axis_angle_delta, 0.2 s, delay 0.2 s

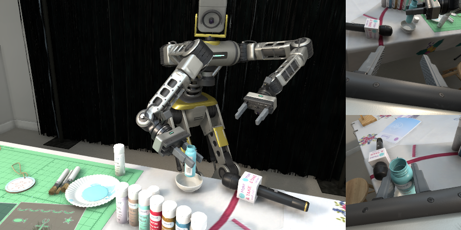R 552 -414 102, 88 32 -35, 34 -94 0, 31. L 465 -126 159, 28 -86 -42, -95 -31 0, 70. Camera 1096 -808 481, -81 47 -34, 49 87 3

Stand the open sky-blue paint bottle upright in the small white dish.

right position: -0.1 -0.1 -1.5; gripper: 2.7
left position: 0.0 0.0 0.0
